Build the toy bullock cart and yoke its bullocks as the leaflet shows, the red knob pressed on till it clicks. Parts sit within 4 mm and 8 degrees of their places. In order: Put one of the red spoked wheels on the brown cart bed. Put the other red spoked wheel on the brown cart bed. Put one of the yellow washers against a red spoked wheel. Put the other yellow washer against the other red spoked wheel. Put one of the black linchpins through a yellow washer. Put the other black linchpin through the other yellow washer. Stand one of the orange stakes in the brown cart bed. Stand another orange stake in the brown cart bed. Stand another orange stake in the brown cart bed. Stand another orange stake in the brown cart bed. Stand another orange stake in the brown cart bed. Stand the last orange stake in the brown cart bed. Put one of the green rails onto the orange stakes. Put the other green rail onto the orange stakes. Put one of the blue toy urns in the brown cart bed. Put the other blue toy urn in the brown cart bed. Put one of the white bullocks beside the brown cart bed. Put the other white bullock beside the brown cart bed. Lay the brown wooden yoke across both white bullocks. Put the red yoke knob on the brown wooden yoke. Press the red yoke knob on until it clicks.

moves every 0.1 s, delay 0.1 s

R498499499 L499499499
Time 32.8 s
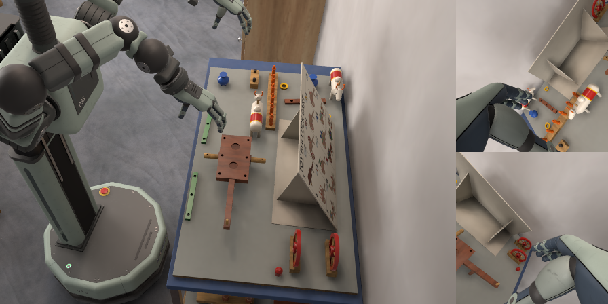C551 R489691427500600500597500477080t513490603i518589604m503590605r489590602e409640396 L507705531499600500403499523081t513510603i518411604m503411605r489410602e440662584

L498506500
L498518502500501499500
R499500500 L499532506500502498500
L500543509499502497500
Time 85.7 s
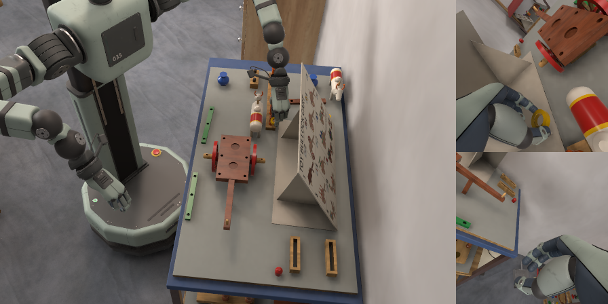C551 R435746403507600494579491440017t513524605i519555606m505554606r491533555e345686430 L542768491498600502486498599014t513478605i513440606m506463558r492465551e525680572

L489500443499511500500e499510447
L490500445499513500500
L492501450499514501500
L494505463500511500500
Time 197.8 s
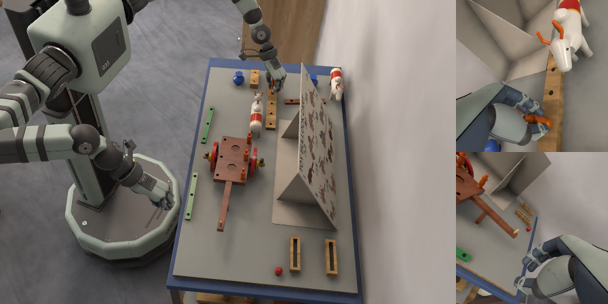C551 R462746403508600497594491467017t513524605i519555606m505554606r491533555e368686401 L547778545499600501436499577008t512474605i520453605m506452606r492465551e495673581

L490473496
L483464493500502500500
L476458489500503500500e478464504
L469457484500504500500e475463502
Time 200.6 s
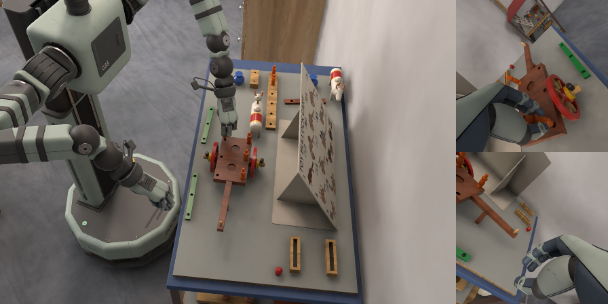C551 R462746403508600497594491466017t513524605i519555606m505554606r491533555e368686401 L502761477501600504478497597008t513473605i520453605m506452606r492465551e478656539

L499502502
L500504502
L500506502
L499508501
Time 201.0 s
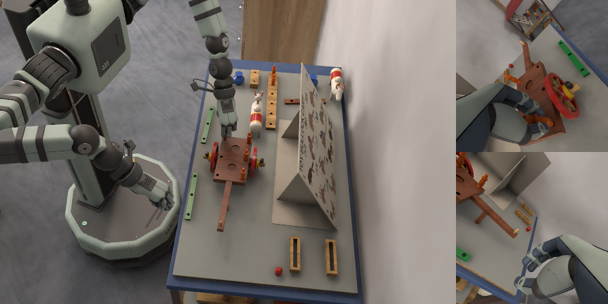C551 R462746403508600497594491467017t513524605i519555606m505554606r491533555e369686401 L502762477501600504478496597008t513473605i520453605m506452606r492465551e479657538

L499509501
L499506501
hold
hold
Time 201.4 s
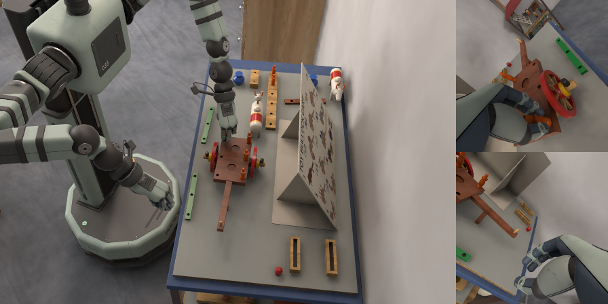C551 R462746403508600497594491467017t513524605i519555606m505554606r491533555e368686401 L502765477501600504478496597008t513473605i520453605m506452606r492465551e479659537

hold
Lt500498499i500501500m500501499
Lt499500500i500501500m500501500
Lt500501500i500499500m500499500
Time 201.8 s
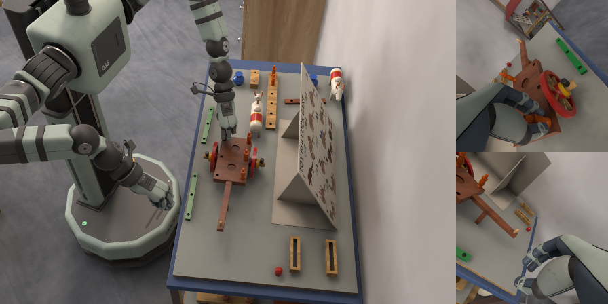C551 R462746403508600497594491467017t513524605i519555606m505554606r491533555e368686401 L502765477501600504478496597009t513474605i520453606m506452606r492465551e479659537

Lt500501500
Lt500501500i500498500m500498500
Lt500501500i500498500
Lt500505500i500495500m500495500
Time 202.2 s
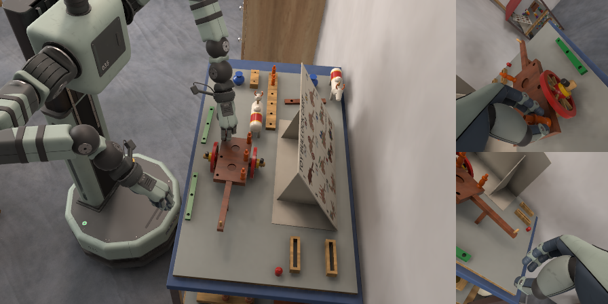C551 R462746403508600497594491466017t513524605i519555606m505554606r491533555e368686401 L502765477501600504478496597012t513475605i520451605m506450606r492465551e479659537

Li500492500m500493500r500501502
Lt500503500r500501503
Lr500501504
Lt500499500
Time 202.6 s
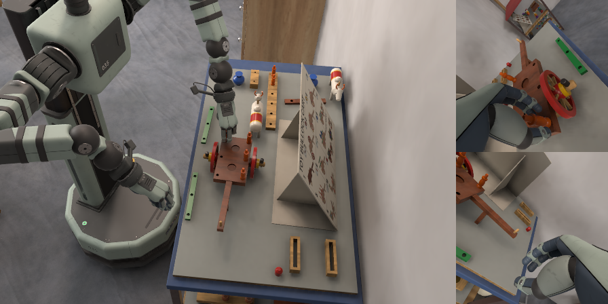C551 R462746403508600497594491467017t513524605i519555606m505554606r491533555e368686401 L502765477501600504478496597023t512479605i520444605m506443606r492466554e479659537

hold
hold
hold
L500489501
L500478501
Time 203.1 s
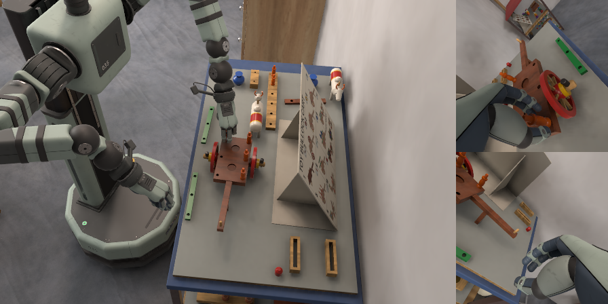C551 R462746403508600497594491467017t513524605i519555606m505554606r491533555e368686401 L502764477501600504478496597023t512478605i520443605m506443606r492466555e479658538

L502471505t500502500i500498500m499498500
L505471512
L513475527500499500500
L521481541
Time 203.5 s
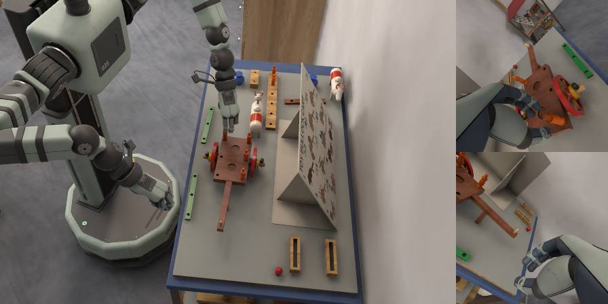C551 R461746403508600497594491467017t513524605i519555606m505554606r491533555e368686401 L505753482502600504477496597026t512480605i520441606m505441606r492466555e476650545

L526489550499499501500
L527496553499499501500
L527499554
L527499553500499500500
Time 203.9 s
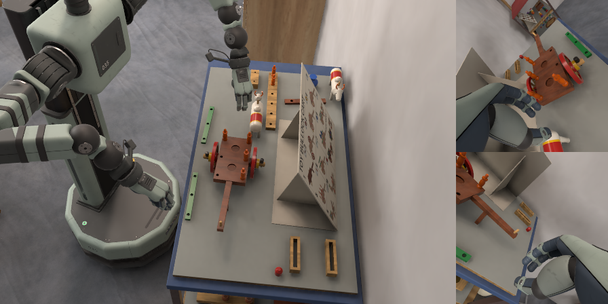C551 R462746403508600497594491467017t513524605i519555606m505554606r491533555e369686401 L517750502500600503476497597026t512480605i520441606m505441606r492466555e479649560

L527499553499498500500
L527500553
L527500554500499501500
L528500554500499501500
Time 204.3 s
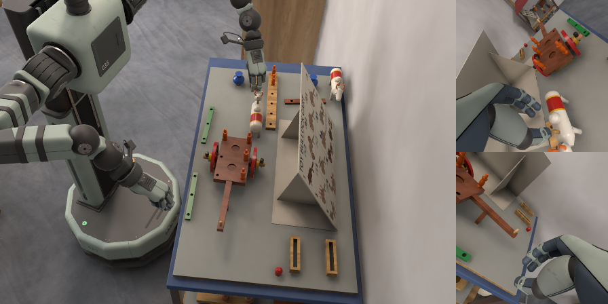C551 R462746403508600497594491466017t513524605i519555606m505554606r491533555e368686401 L528750524500600502474498597026t512480605i520441606m505441606r492466555e482652574

L527500554
L526502552499499500500
L525509550499498500500
L524519547500498501500
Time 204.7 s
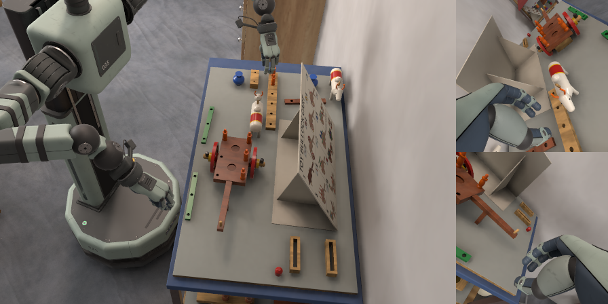C551 R462746403508600497594491467017t513524605i519555606m505554606r491533555e368686401 L540751545499600501472499596026t512480605i520441606m505441606r492466555e485658586

L520531539
L515540529
L508537517
L504528509
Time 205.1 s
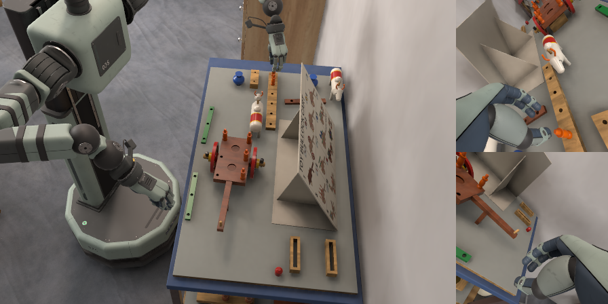C551 R462746403508600497594491467017t513524605i519555606m505554606r491533555e368686401 L547766557498600501472498596026t512480605i520441606m505441606r492466555e492672590

L501514503
L499504501
hold
hold
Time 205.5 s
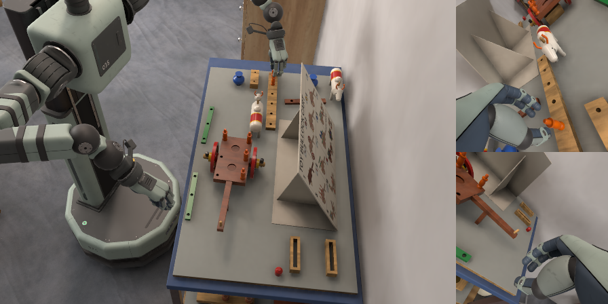C551 R462746403508600497594491467017t513524605i519555606m505554606r491533555e368686401 L548770558498600501472499596026t512480605i520441606m505441606r492466555e493675590

hold
hold
L499499500
L499499499
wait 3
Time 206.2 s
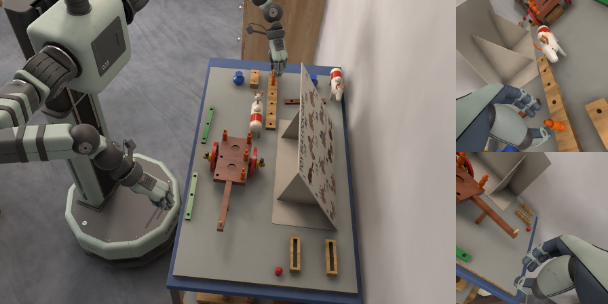C551 R462746403508600497594491467017t513524605i519555606m505554606r491533555e368686401 L548770558498600501472499596026t512480605i520441606m505441606r492466555e493674590

L499507501
L499514501499499500500
L499518500
L500518500
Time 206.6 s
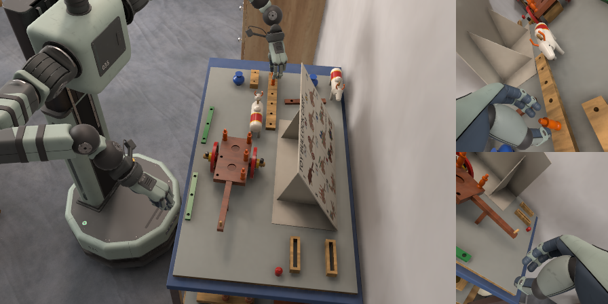C551 R462746403508600497594491467017t513524605i519555606m505554606r491533555e368686401 L548774558498600500471499596026t512480605i520441606m505441606r492466555e494678590

L499517500
L499515500
L499509500
hold
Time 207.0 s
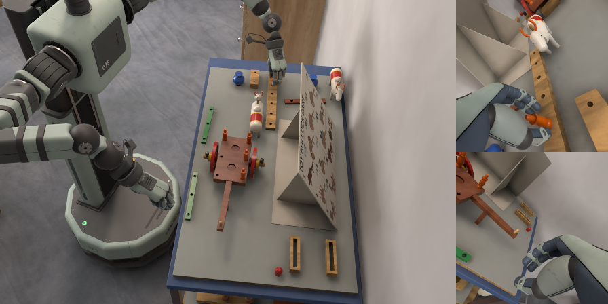C551 R462746403508600497594491467017t513524605i519555606m505554606r491533555e368686401 L548781557498600500471499596026t512480605i520441606m505441606r492466555e496683590

hold
Lt500496500i500503500m500503500
Lt500493500i500506500m500506500
hold
Lt500494500i500506500m500506500
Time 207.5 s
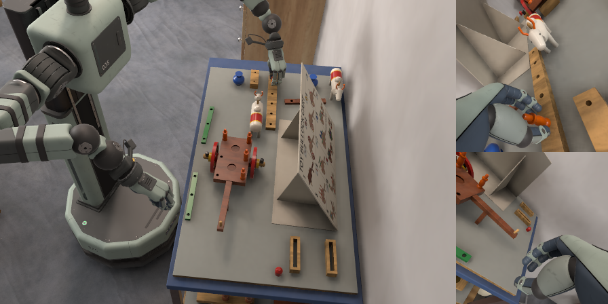C551 R462746403508600497594491467017t513524605i519555606m505554606r491533555e368686401 L548781557498600500471499596016t512475605i520446606m505446606r492466555e496683590

Lt500494500i500506500m500506500
Lt500494500i500506500m500506500
Lt500494499i499506499m500507499
Lt500497499i499504500m500503499
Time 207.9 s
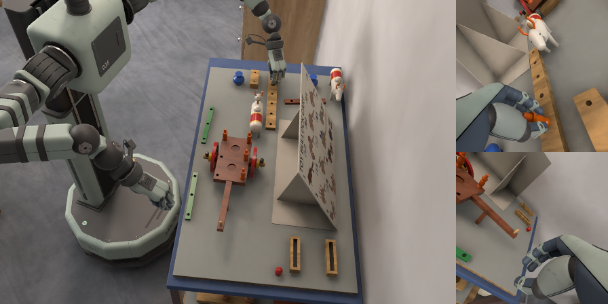C551 R462746403508600497594491467017t513524605i519555606m505554606r491533555e368686401 L548781557498600500471499596008t513471606i520452606m505451607r492466555e496683590

Lt500492498i499503499m500504498r500500499
Li499502499m500503498r500500498
hold
Lt501493498r500500498
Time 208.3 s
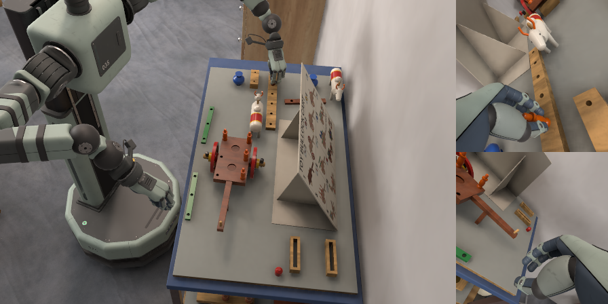C551 R462746403508600497594491467017t513524605i519555606m505554606r491533555e368686401 L548781557498600500471499596007t512471605i520452606m505450606r492466553e496683590

hold
hold
L499492501r500499499
L499484500
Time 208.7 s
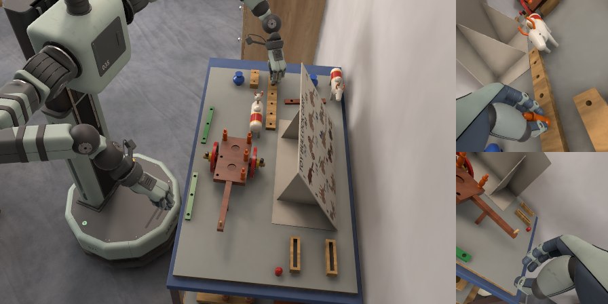C551 R462746403508600497594491467017t513524605i519555606m505554606r491533555e368686401 L548780558498600500471499596007t513471605i520451606m505450606r492466552e496682590

L498477498
L497472495e492480502
L494463490500501500500
L492455486500503500500
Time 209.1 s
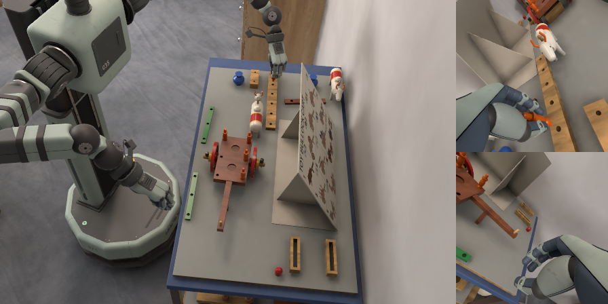C551 R462746403508600497594491466017t513524605i519555606m505554606r491533555e368686401 L547768555498600500471500596007t513471605i520451606m505450606r492465552e492673590

L490451481500503500500
L487453476500503500500
L483461469500504500500
L480470461500506500500
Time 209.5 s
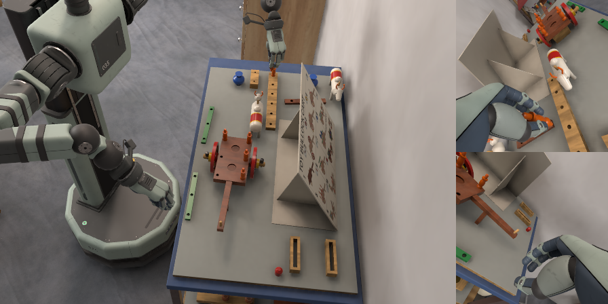C551 R462746403508600497594491467017t513524605i519555606m505554606r491533555e368686401 L542750546499600500476500597007t513471605i520451606m505450606r492465552e485659587

L478482455500507500500
L477491452500507500500
L476497451500507501500t499494498r500500499
L476499451500506501500
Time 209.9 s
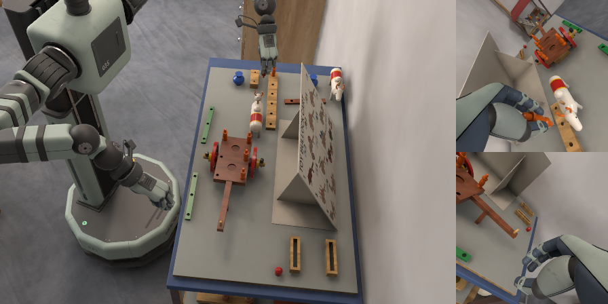C551 R462746403508600497594491466017t513524605i519555606m505554606r491533555e368686401 L532745526498600501486499599007t513471605i520451606m505450606r492465551e483653577

L475500451500506500500
L475500451499507500500
L475499451499507500500
L476499452499507500500
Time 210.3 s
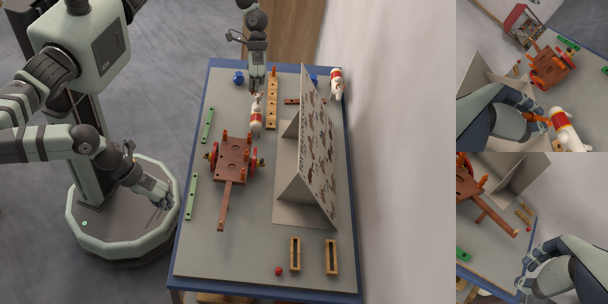C551 R462746403508600497594491466017t513524605i519555606m505554606r491533555e368686401 L522745506498600501495499600007t512471605i520452606m505450606r492465551e482652565

L476499452500507500500
L476499452500506500500
L476499451499506500500
L476501452499507500500
